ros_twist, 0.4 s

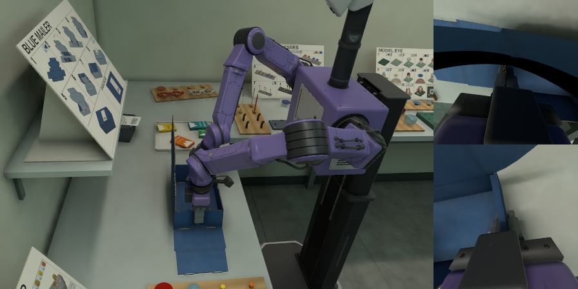R 510 -33 847, 42 -6 -90, -3 -100 5, 16. L 502 188 855, 0 0 -100, -5 -100 0, 7. Base. Camera 626 988 1661, -16 -82 -54, -99 15 8

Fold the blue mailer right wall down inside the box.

right_twist: {linear: {x: 0.001, y: -0.001, z: -0.009}, angular: {x: 0.00, y: 0.00, z: 0.00}}
right_gripper: {position: 0.013}
left_twist: {linear: {x: 0.000, y: 0.000, z: 0.000}, angular: {x: 0.00, y: 0.00, z: 0.00}}
left_gripper: {position: 0.000}
cmd_vel: {linear: {x: 0.000, y: 0.000}, angular: {z: 0.000}}
